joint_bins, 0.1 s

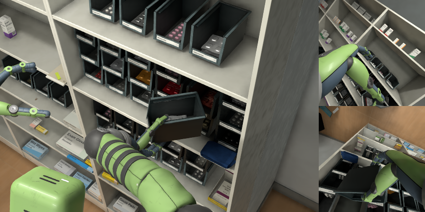R joints -60 32 8 100 116 -67 106, 496 156 181, 98 -16 -11, -9 10 -99, 94, tips 16 -11 144, 23 97 144, 6 99 144. L joints -3 -67 6 125 -22 31 80, 252 324 463, 86 -50 -12, -51 -83 -20, 118, tips 15 27 141, 23 -110 144, 6 -110 144. Torso joints 512. Camera -89 -289 1086, 54 41 -74, 57 -82 -4

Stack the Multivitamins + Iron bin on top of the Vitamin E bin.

134 118 131 136 128 139 115 171 128 128 128 128 128 128 128 128 128 128 128 128 128 128 128 128 255 128 128 128 128 128 128 128 128 128 128
